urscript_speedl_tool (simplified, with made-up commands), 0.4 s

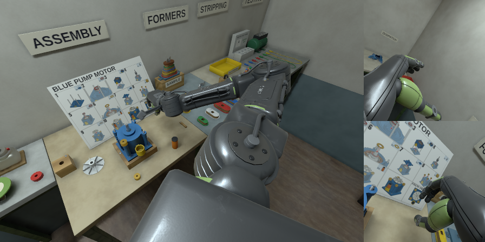R -126 470 543, -18 92 35, -47 -39 79, 35, tips 15 22 124, 24 72 125, 6 72 125, -10 41 66, -21 39 59. L -516 17 -209, -75 16 64, 66 29 69, 96, tips 15 12 123, 21 -106 124, 4 -106 125, -13 -107 122, -28 -104 102. Base. Head -65 45. Camera 1429, 0 71 70, 100 0 0

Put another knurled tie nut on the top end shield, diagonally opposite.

right: speedl(in_tool([-0.192, 0.089, 0.159, 0.54, -0.12, 0.65]), a=5)
right: rq_move(161)
right: set_thumb([0.000, 0.000, 0.000])
right: set_index([0.000, 0.000, 0.000])
right: set_middle([0.000, 0.000, 0.000])
right: set_ring([0.000, 0.000, 0.000])
right: set_little([0.000, 0.000, 0.000])
left: speedl(in_tool([0.001, 0.001, 0.000, 0.00, 0.00, 0.00]), a=5)
left: rq_move(0)
left: set_thumb([0.000, 0.000, 0.000])
left: set_index([0.000, 0.000, 0.000])
left: set_middle([0.000, 0.000, 0.000])
left: set_ring([0.000, 0.000, 0.000])
left: set_little([0.000, 0.000, 0.000])
set_base([0.000, 0.000, 0.000])
set_head([0.00, 0.00])
